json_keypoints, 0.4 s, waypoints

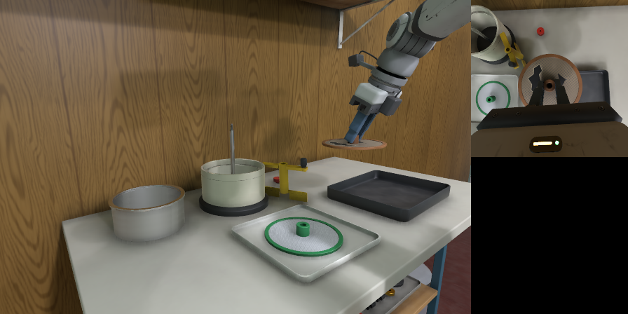R 393 -244 157, 45 -5 -89, -12 -99 0, 21. Camera 136 413 262, 68 -70 -22, -72 -69 -3
{"arm": {"points": [339.6, -237.7, 264.6, 395.7, -223.5, 157.4, 390.9, -264.7, 157.5]}}

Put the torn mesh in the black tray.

{"arm": {"points": [269.3, -293.9, 200.9, 327.9, -292.9, 94.7, 317.6, -327.0, 94.7]}}
